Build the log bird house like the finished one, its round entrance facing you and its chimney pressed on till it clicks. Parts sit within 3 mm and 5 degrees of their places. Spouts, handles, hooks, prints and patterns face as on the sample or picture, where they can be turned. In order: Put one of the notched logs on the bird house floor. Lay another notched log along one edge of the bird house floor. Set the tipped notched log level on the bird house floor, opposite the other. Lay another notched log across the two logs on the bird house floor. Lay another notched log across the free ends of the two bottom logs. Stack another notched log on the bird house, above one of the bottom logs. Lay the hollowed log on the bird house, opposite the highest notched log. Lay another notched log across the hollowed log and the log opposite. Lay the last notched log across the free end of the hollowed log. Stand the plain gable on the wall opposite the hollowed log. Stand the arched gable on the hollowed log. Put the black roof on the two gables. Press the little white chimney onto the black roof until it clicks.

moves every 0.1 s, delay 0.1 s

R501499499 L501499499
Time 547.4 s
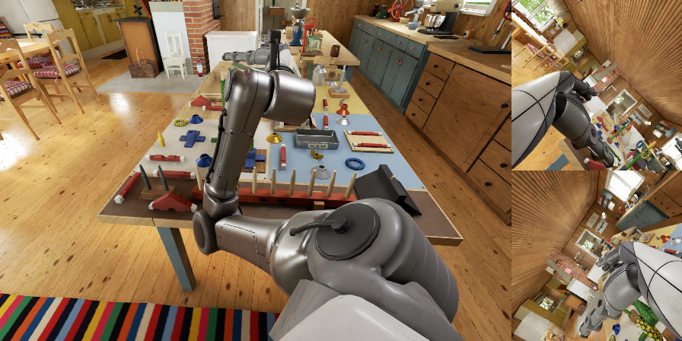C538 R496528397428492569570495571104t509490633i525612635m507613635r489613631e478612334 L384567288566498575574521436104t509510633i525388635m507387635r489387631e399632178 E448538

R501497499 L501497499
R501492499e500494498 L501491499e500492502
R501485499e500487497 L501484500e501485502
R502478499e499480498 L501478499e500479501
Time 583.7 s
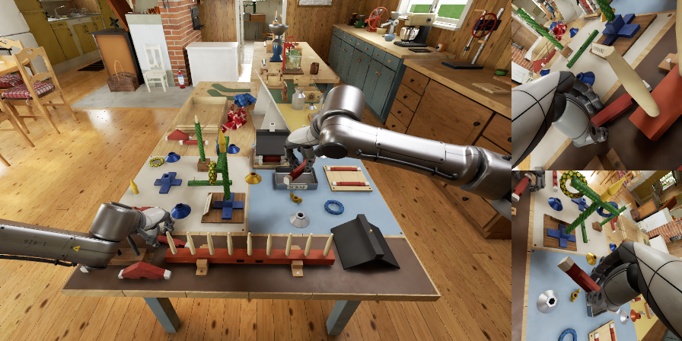C538 R533601381524596514425509566013t516537634i526566635m507565635r489546560e615563311 L425658361491600501472498404035t514475635i526424635m507424635r489456571e364555293 E500538

Rt501520493 L500505498
Rt501520493 L500499499
Rt501520493 L500499498
Rt501520493
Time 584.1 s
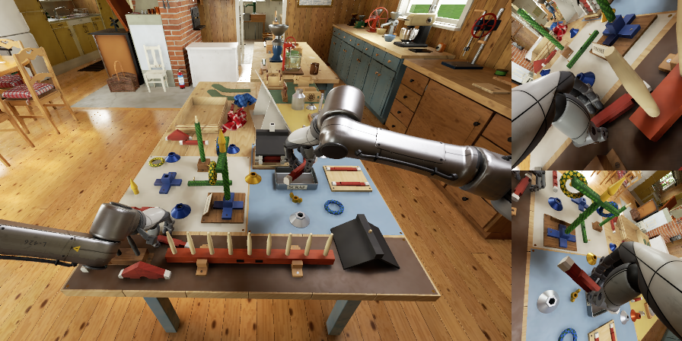C538 R533601381524596514425509566013t516537634i526566635m507565635r489546560e615563311 L425657362492600501472499404035t514475635i526424635m507424635r489456571e364555293 E500538

Rt501520493
Rt501520493
Rt501520493
Rt501520493
Rt502520493
Rt502520493 L500499498t501496500i500502500m500502500
Rt502520493 Lt501493500i500505500m500505500
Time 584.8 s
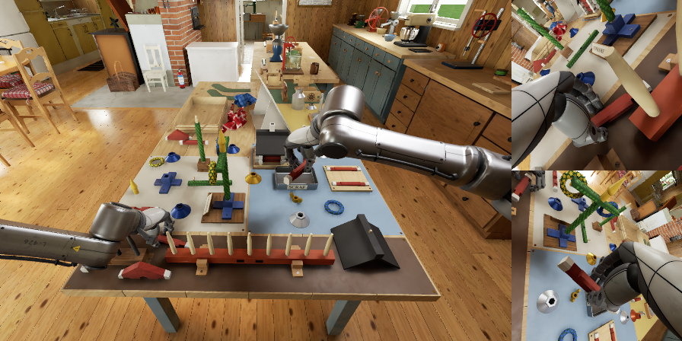C538 R533601381524596514425509566013t516537634i526566635m507565635r489546560e615563311 L425658361491600501472498404035t514475635i526424635m507424635r489456571e364555293 E500538

Rt502520493 Lt501493500
Rt502520493i498490496 Lt501494500i500505500m500505500
Rt502520493 Lt501495500i500505500m500505500
Rt502520493 Lt501495500i500505500m500505500
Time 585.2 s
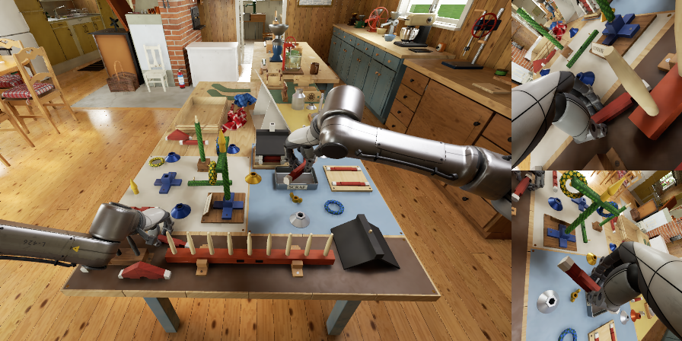C538 R533601381524596514425509566013t516537634i526566635m507565635r489546560e615563311 L425657361491600501472498404023t516468635i526428635m507429635r489456571e364555293 E500538

Rt502520493m499490496 Lt500499500i500501500m500501500
Rt502520493 Lt501490497i499504499m500503498r500500499
Rt502520493 Lt502482494i499507498m499507497r500500497
Rt502520493 Lt502477492i498510497m499510496
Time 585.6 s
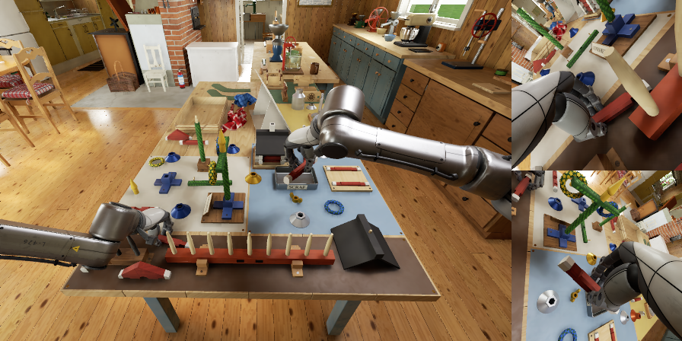C538 R533601381524596514425509566013t516537634i526566635m506565635r489546560e615563311 L425657361491600501472498404020t516467635i526430636m507430636r489456571e364555293 E500538

Rt502520493 Lt502479492i499511496r500500497
Rt502520493 Lt502479492i499512496m500512495r500500497
Rt502520493 Lt502479493r500500497
Rt502520493 Lt502479493r500500497
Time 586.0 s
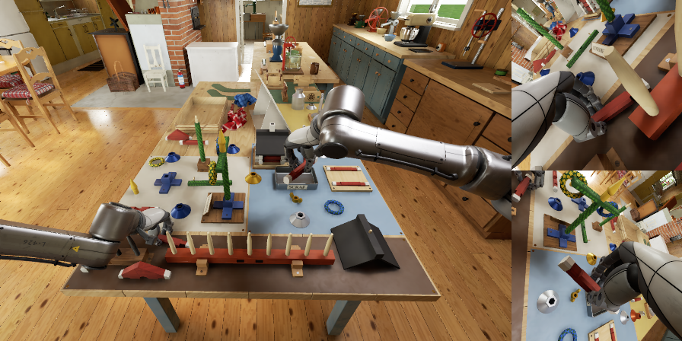C538 R533601381524596514425509566013t516537634i526566635m506565635r489546560e615563311 L425658361491600501472498404018t516465634i526431635m507431635r489456567e364555293 E500538

Rt502520493 Lt502479493m499511496r500499497
Rt502520493 L501497499t502478493r500499497
Rt502520493 L501487499t502478493r500499497
Rt502520493 L501475499t502478493
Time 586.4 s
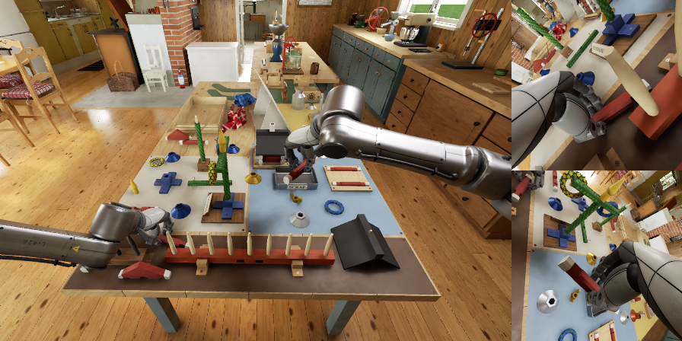C538 R533601381524596514425509566013t516537634i526566635m506565635r489546560e615563311 L425657361491600501472498404018t516465634i526431635m507431635r489455563e364555293 E500538

Rt502520493 L501463499t502478493r500499498
Rt502520493 L501454499t502478493
Rt502520493 L501449500t502478493r500499499e499463493
Rt502520493 L501448500t502478492e502462493
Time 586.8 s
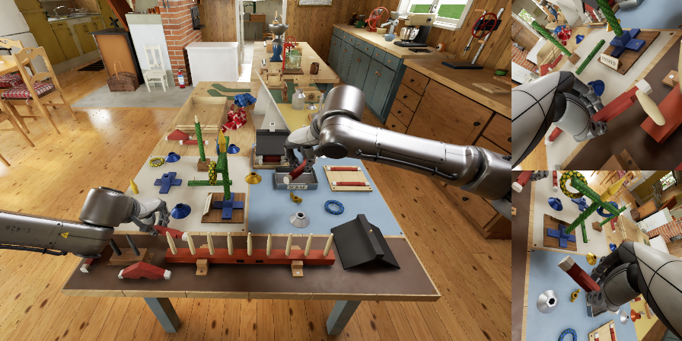C538 R533601381524596514425509566013t516537634i526566635m506565635r489546560e615563311 L425643361491600501472499404018t516465634i526431635m507431635r489454560e362544290 E500538

Rt502520493 L501448499t502478492e502464491
Rt502520493 L501448499t502478492
Rt501520493 L501447499t502479493
Rt501520493 L500448499500499501500t502479493
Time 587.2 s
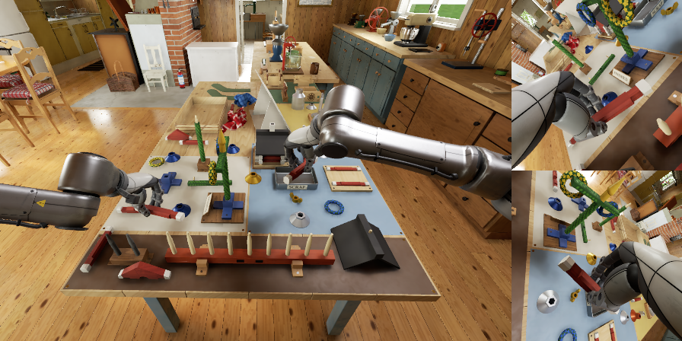C538 R533601381524596514425509566013t516537634i526566635m506565635r489546560e615563311 L425620361492600501472499404018t516465634i526431635m507431635r489454560e361529284 E500538

Rt501520493 L501448499t502479493
Rt501520493 L501448499t502478493e504473488
Rt501520493 L501448499t502478493e505474489
Rt501520493 L501448499t502478493e505477489
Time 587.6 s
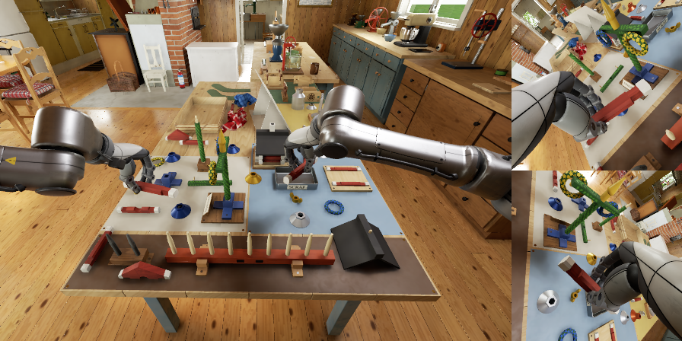C538 R533601381524596514425509566013t516537634i526566635m506565635r489546560e615563311 L425597361491600501473499404018t516465634i526431635m507431635r489454560e361517277 E500538

Rt501520493 L501451499t502478492
Rt501520493 L501456499t502478492
Rt501520493 L501467499t502478492
Rt501520493 L501478500t502479492
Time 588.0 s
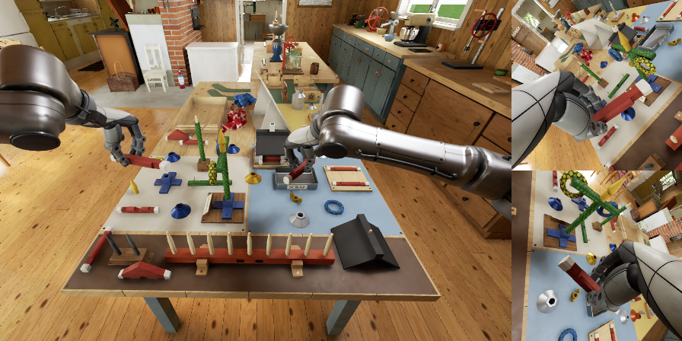C538 R533601381524596514425509566013t516537634i526566635m506565635r489546560e615563311 L425576361491600501473499404018t516465635i526431635m507431635r489454560e362509271 E500538

Rt501520493 L501489500t502479492
Rt501520493 L501496499t502478493
Rt501520493 Lt502478493
Rt501520493 Lt502478493
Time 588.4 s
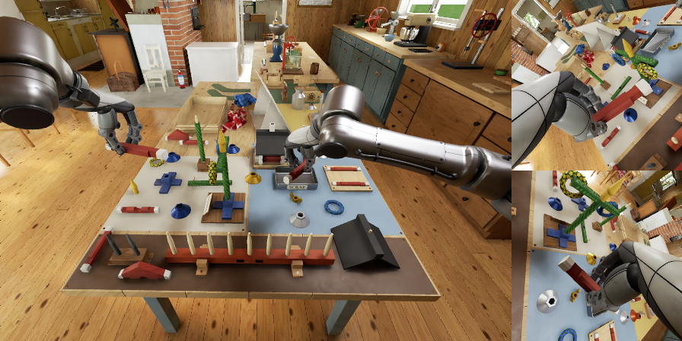C538 R533601381524596514425509566013t516537634i526566635m506565635r489546560e615563311 L425571361491600501473498404018t516465634i526431635m507431635r489454560e363507270 E500538

Rt501520493 Lt502478493
Rt501520493 Lt502478493 B500495500
Rt501520493 Lt502478492 B500488500
Rt501520493 Lt502478492 B499479500
Rt501520493 Lt502478492 B499471500
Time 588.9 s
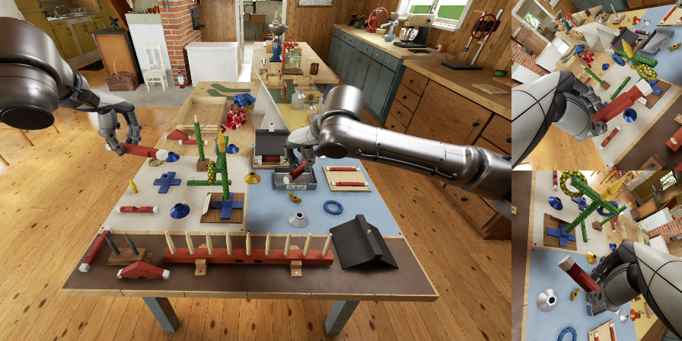C538 R534601381524596514425509566013t516537634i526566635m506565635r489546560e616563311 L425571361491600501473498404018t516465635i526431635m507431635r489454560e364507270 E500538

Rt501520493 Lt502479492 B499463500
Rt501520493 Lt502479492 B499457500
Rt501520493 Lt502478493 B499451500
Rt501520493 Lt502478493 B499445500
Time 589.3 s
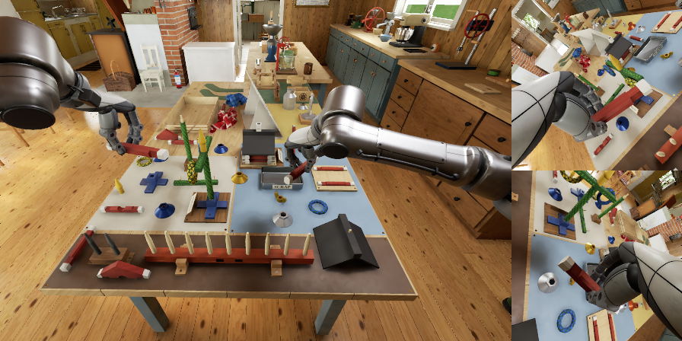C538 R534601381524596514425509566013t516537634i526566635m506565635r489546560e615563311 L426571361491600501473498404018t516465634i526431635m507431635r489454560e363507271 E500538

Rt501520493 Lt502479493 B499441500
Rt501520493 Lt502478493 B499436500
Rt501520493 Lt502478493 B498434500
Rt501520493 Lt502478493 B498431500
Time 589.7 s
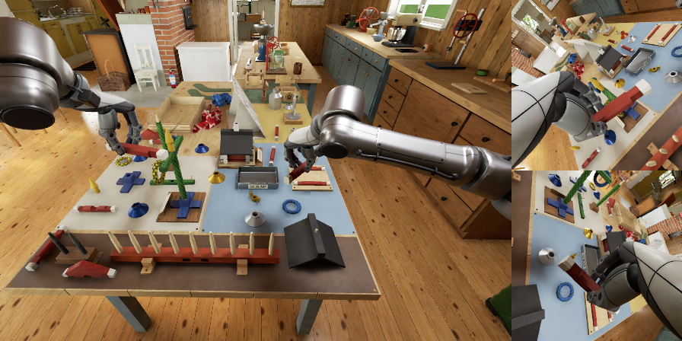C538 R534601381524596514425509566013t516537634i526566635m506565635r489546560e615563311 L425571361491600501473498404018t516465634i526431635m507431635r489454560e363507271 E500538

Rt501520493 Lt502478492 B498430500
Rt501520493 Lt502478492 B498431500
Rt501520493 Lt502478492 B498431500
Rt501520493 Lt502479492 B499434500
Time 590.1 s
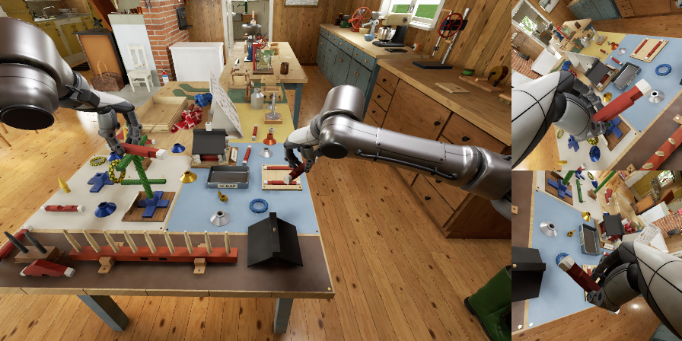C538 R533601381524596514425509566013t516537634i526566635m506565635r489546560e614563311 L425571361491600501473498404018t516465634i526431635m507431635r489454560e362507270 E500538

Rt501520493 Lt502479492 B499436500
Rt501520493 Lt502479493 B499440500
Rt501520493 Lt502479493 B499445500
Rt501520493 Lt502478493 B499451500
